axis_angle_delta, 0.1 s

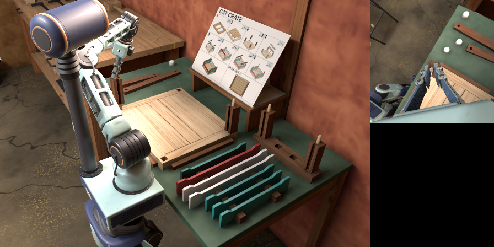R 232 568 250, -24 24 -94, 71 70 0, 12. Base. Camera -301 -827 1001, 45 67 -58, 83 -56 0

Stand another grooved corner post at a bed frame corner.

position: -0.1 0.0 -0.1; gripper: 0.0
base: 0.0 0.0 0.0
